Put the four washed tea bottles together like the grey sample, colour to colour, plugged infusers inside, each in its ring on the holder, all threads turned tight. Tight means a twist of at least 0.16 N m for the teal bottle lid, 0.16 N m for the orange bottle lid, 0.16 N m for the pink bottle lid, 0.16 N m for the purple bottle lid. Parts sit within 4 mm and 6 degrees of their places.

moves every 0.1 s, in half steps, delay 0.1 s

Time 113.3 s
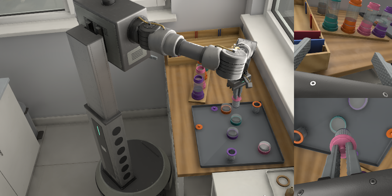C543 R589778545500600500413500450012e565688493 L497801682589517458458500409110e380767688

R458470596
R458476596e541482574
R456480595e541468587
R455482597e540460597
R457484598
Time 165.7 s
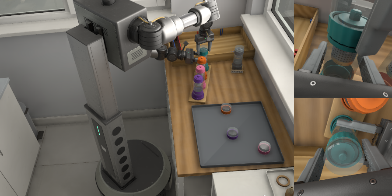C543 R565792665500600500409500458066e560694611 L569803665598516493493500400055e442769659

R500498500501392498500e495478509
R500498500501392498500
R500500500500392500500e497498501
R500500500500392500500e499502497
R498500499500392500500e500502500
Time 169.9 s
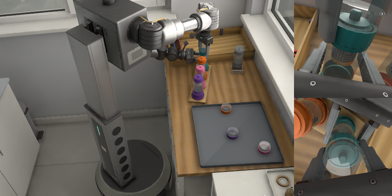C543 R565793665499600500448499585057e560702608 L569803665598516492492500400055e443769660

hold
hold
hold
hold
R498484499 L496500501
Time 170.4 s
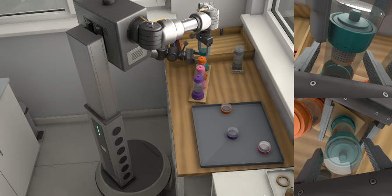C543 R565793665500600501448499586073e560702608 L569803664598516493493500400076e442769660

R498456499e511466499 L487500502
R501432498500496500500e515438492 L476500503
R501418492500490500500e518418489 L470498501
R506422470500480500500e528416471 L464498501
R511442441500472500500e538430447 L459500503e455516502
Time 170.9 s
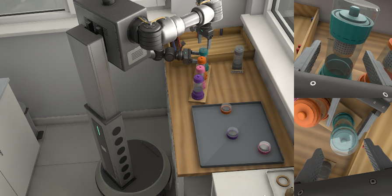C543 R565778664500600501444499583073e564691607 L564803665598516493493500400076e438772659

R518468413497468501500e547454423 L455502502500504500500e450524505
R519490399497464501500e548478411 L451502496500506500500e447524508
R522506396500462500503e546490404 L453498489501508498500
R522518394500462500500e541500402 L454500479500510500500
R520524395499464502500e529504411 L463500467500510500500
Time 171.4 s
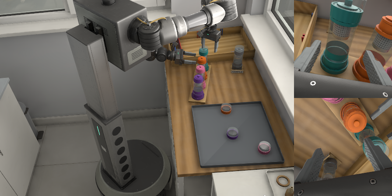C543 R570773639500600501420500560074e576680586 L552803664598516488488500401076e424776661

R520530395497464501500 L473500455500508500500
R520534399500462500500 L481500449500508500500
R520538399500462500500 L490498446501508498500
R520542399500462500500 L502500448501508498500
R520544401500464500500 L518500453500510500500
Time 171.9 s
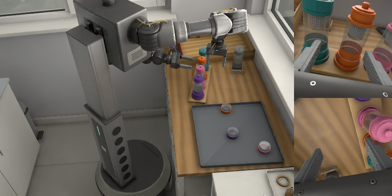C543 R576782611500600500404500529076e582682561 L546803651597516481480501402076e417779657

R519546403500464500500e501516420 L531500464500508500500
R519550405498462499500 L544498476500506500500
R518552407500462500500e493530420 L547500484e531488502
R517556409500462500500e488540416 L544500487e548486495
R517560409500462500500 L537500489
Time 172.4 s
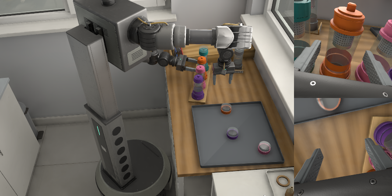C543 R581796585500600500400500494076e583688539 L556804643596516476475501403076e427776656

R517564415500464500500 L533498490
R512564432500468500500e484540453 L525502494
R508556456501472498500 L520498496
R506542475501480498500 L513498498
R503518492
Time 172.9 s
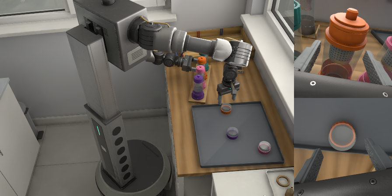C543 R585812567500600500406500465076e579699524 L563803641596516476475501403076e437773655

hold
R497498501
hold
R500508500 L499500502
R499524502 L501500504
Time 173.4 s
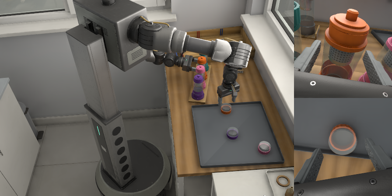C543 R585813567500600500407500463076e578700524 L564803641596516476475501403076e437772655

R497540501
R499546502
R499546502
R500540500
R498528499
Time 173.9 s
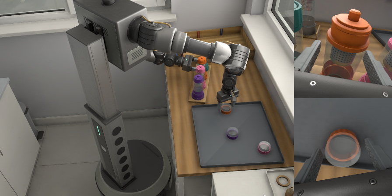C543 R585824567500600500407500463076e578706528 L564803642596516476475501403076e437772655

hold
hold
hold
R500500500500500500471 L500500500500500500475
hold
hold
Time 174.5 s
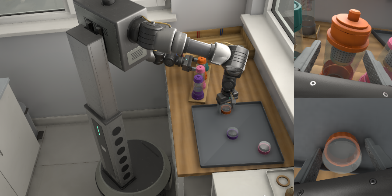C543 R585827567500600500407500463076e578709529 L564803642596516476475501403076e437772655

hold
hold
hold
L499500502500500500495
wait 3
R500472500
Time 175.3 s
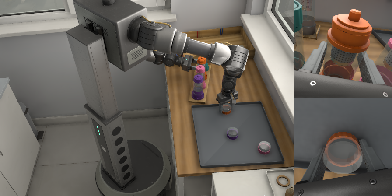C543 R585827567500600500407500463057e578709529 L564803642596516476475500403055e438772655

R499444502500498500500
R499422502500488500500e506450481 L498500499
R498412506500476500500
R496408513499468502500
R491410522497464501500
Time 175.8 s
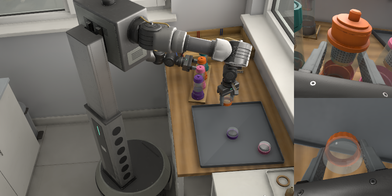C543 R585809568500600501412501452057e579699524 L564803642596516476475501403055e437772655

R487414534498462499500
R486420544500462500500
R482428555499464502500e513458538
R479438565497464501500
R478446575498464499500
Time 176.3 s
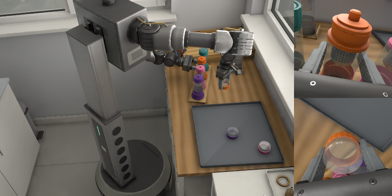C543 R581788579500600500433500425057e580687526 L564803642596516476475501403055e437772655

R474454580500464500500
R472464584502464501500
R472474585500464500500
R471482589500464500500e503480594
R471488587500464500500 Le501496509
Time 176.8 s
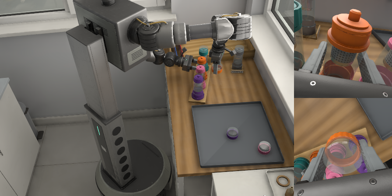C543 R573777601500600500462500407057e583681546 L564803642596516476475501403055e437773655

R471496589500464500500
R471500587502464501500
R471504587502464501500
R471512587500464500500
R471518587500464500500e471508596
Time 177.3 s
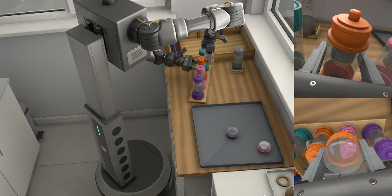C543 R565777625500600500496500400057e581679571 L564803642596516476475501403055e437772656

R472524585500464500500
R478530566503470499500
R483532545503476499500
R493522521502486501500
R498508506
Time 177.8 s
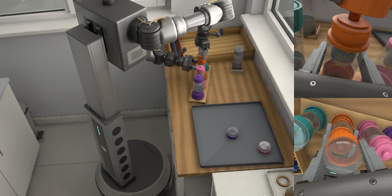C543 R559784643500600500524500403057e573684591 L564803642596516476475500403055e437772656

R500500500500500500500
hold
R500500500
R500510500
R501520498500494500500
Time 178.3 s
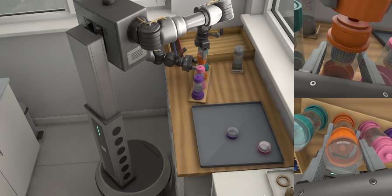C543 R559785643500600500524500403057e573684592 L564803642596516476475501403055e437772656

R501516498500458500500
R502508501500418500500
R500502500500400500500e494476513
R500502500500398500500
R500500500500398500500
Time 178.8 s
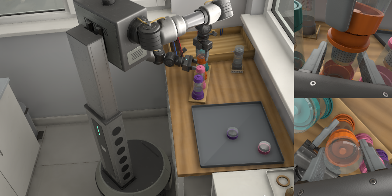C543 R560788643500600500575500433057e572684594 L564803642596516476475501403055e437772656

R501502498500398500500e499494502
R500502500502396501500
R501504498500396500500e503504497
R500502500500398500500
R500502500500396500500e500504500
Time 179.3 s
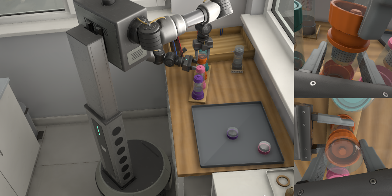C543 R560789643500600500597500522057e571681595 L564803642596516476475501403055e437772656

R499500502500396500500e500504500
R500502500500396500500e500504500
R500502500500396500500
R500502500500398500500
R500502500500396500500
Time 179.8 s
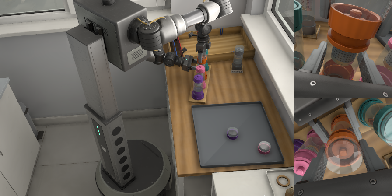C543 R560790643500600500537500593057e571681596 L564803642596517476475501403055e437772656

R500502500500404500500
R500504500500440500500
R500508500500486500500
R500506500500544500500
R500502500500588500500
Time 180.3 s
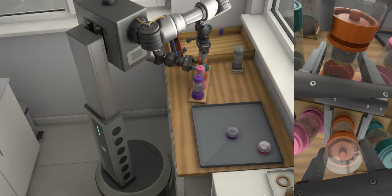C543 R560791643500600500488500599057e569679599 L564803642596516476475500403055e437772656

R500502500500606500500
R500502500500610500500
R500502500500612500500
R502502501500612500500
R502502501500612500500
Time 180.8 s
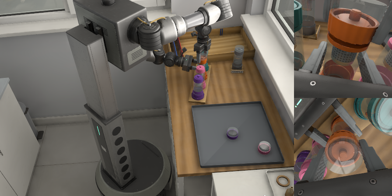C543 R559791643500600499576500565057e571685595 L564803642596516475475500403055e437772656

R500502500501612498500
R500502500501612498500e505522485
R502502501501612498500
R502502501501612498500
R502502501501612498500e502512494
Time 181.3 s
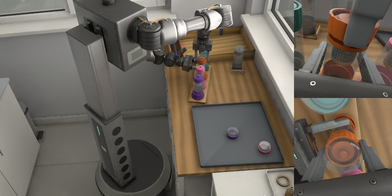C543 R559791643499600500594500467057e573692592 L564803642596516476475501403055e437772656

R502502501501612498500
R502502501501610498500
R502502501501612498500
R502502501501612498500
R502502501499610497500e498504499
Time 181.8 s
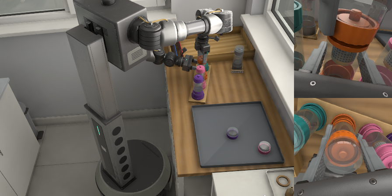C543 R559791643499600500520500402057e573697589 L564803642596516476475501403055e437772656

R502502501499612497500
R502502501499612497500e499498502
R502502501501612498500e501494504
R503502499500610500500e500494506
R503502499498610499500e499498504
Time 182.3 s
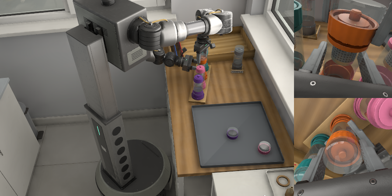C543 R559791643500600500425500433057e573698589 L564803642596516476475501403055e437773656

R502502501498610499500
R502502501498610499500e498506499
R503502499500610500500e499496502
R501502498500610500500
R501502498498612499500e499516496
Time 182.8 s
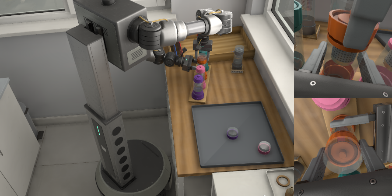C543 R560791643500600500404500530057e573698589 L564803642596516476475500403055e438772656

R502502501498604499500
R500502500500566500500
R500502500500524500500
hold
hold
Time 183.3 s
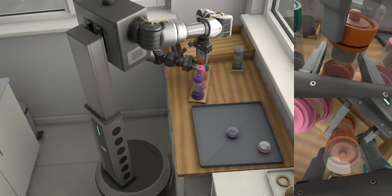C543 R560792643500600500439500579057e573702588 L564803642596516475475500403055e437772656

R500500500500500500500
hold
hold
hold
R500500500500500500500
hold
hold
hold
R500500500500500500510
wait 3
R500500500500488500500
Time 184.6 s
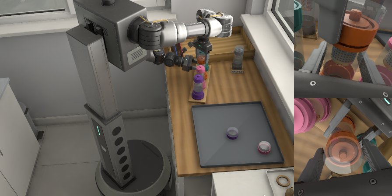C543 R560792643500600500439500579067e573702588 L564803642596516476475500403055e437772656

R499500502500448500500e500468513
R499500502500410500500
R500500500500394500500
R498502499500392500500
R500500500500392500500
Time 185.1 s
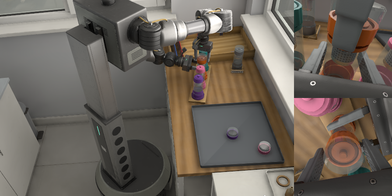C543 R560792643500600500406500535067e573697590 L564803642596516476475501403055e437772656

R500500500500392500500
R500498500500392500500
R498498499500392500500
R500500500500392500500e496476513
R500500500500390500500
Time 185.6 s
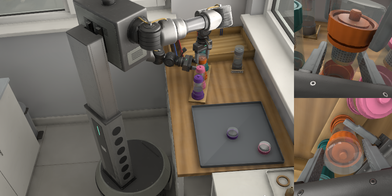C543 R559792643500600500420500439067e573692592 L564803642596516476475501403055e437772656

R500500500500392500500
R500500500500392500500e493474515
R500500500500392500500
R500498500502392501500
R500498500502392501500e500492500
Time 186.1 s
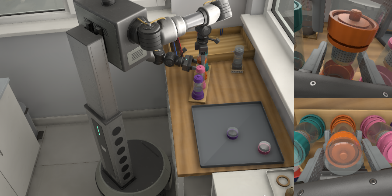C543 R560792643500600499510499400067e571685596 L564803642596516476475501403055e437773656

R501500498500402500500e501504498
R500500500500442500500
R500500500500480500500
hold
R498500499500500500480
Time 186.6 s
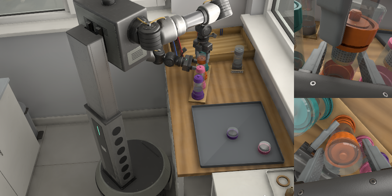C543 R560792643500600500569500428067e571684596 L564803642596516476475501403055e437772656

hold
R500500500
hold
R500500500500510500500
R500500500500546500500
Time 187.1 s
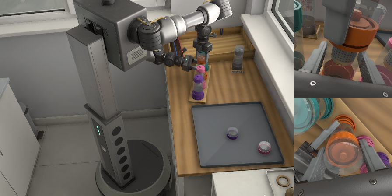C543 R559792643500600500569500428057e571684596 L564803642596516476475501403055e437772656

R500500500500582500500
R500500500500598500500
R500500500500600500500e505522491
R500500500500600500500
R500500500500600500500
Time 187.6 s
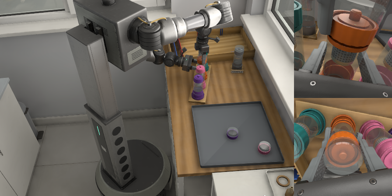C543 R559792643500600500507500400057e572689593 L564803642596516476475501403055e437772656

R500500500500600500500
R500500500500600500500e503518492
R500500500500600500500
R500500500501600498500
R500500500501600498500
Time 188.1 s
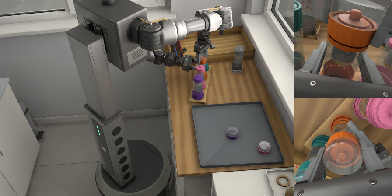C543 R559792643499600500424500435057e573695591 L564803642596516476475501403055e437772656

R502502501500600500500e500520494
R502500501500600500500
R502500501500600500500e500502500
R500500500501600498500
R500500500499600497500e499510497
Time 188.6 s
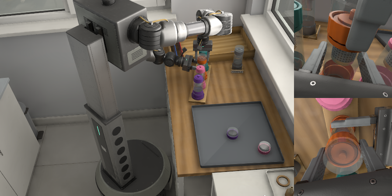C543 R560792643499600500403499523057e573699589 L564803642596516476475500403055e437772656

R500500500500600500500
R502500501500590500500
R502500501501556498500e499504504
hold
hold
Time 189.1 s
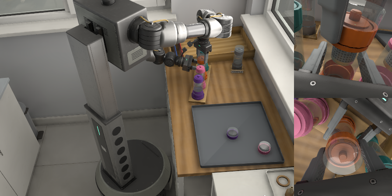C543 R559792643499600500448500585057e573702588 L564803642596516476475500403055e438772656

R502500501500500500510
R502500501500498500509
hold
hold
hold
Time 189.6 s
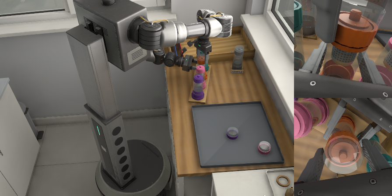C543 R560792643499600500449500586066e573702588 L564803642596516476475501403055e437772656

R498500499500472500500
R498500499500428500500
R500500500500400500500
R499500502500392500500
R498500499500392500500e500476506
